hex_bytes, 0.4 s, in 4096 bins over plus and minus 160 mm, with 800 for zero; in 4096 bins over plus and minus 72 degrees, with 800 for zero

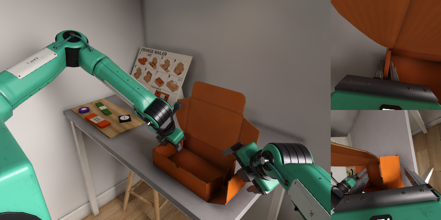R 200 443 503, -16 71 68, 52 65 -55, 108. L 30 501 708, 30 88 38, 68 9 -73, 13. Base. Camera 525, -1 44 90, 100 2 0

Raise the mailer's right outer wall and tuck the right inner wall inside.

7E46A28798BF80A848051800800800800800800E5A800800800
